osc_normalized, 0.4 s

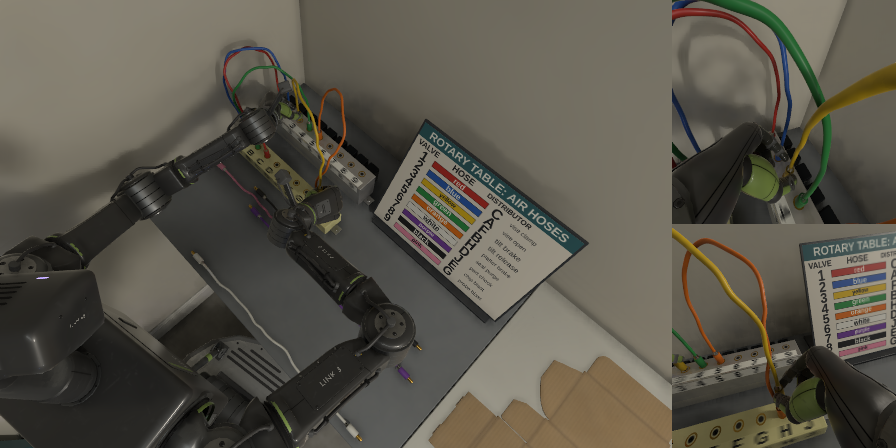R 586 10 107, 44 51 -74, 76 -65 0, 0, tips 15 37 123, 16 59 125, 7 45 63, -10 43 56, -22 42 51. L 735 198 129, 62 -30 -72, -35 -93 8, 10, tips 15 -29 124, 15 -65 126, 6 -43 71, -10 -41 64, -22 -40 58. Base. Camera 178 -307 1034, 35 23 -91, 57 -82 1

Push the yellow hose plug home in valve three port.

[0.000, 0.000, 0.000, 0.000, 0.000, 0.000, 1.00, 0.000, 0.000, 0.000, 0.000, 0.000, 0.000, 0.000, 0.000, 0.000, 0.000, 0.000, 0.000, 0.000, 0.000, 0.000, 0.006, -0.006, 0.008, 0.008, -0.010, 0.000, 1.00, 0.000, -0.032, 0.000, 0.007, 0.048, 0.001, 0.000, -0.003, 0.009, 0.000, 0.001, 0.007, 0.005, 0.007, 0.011, 0.000, 0.000, 0.000]
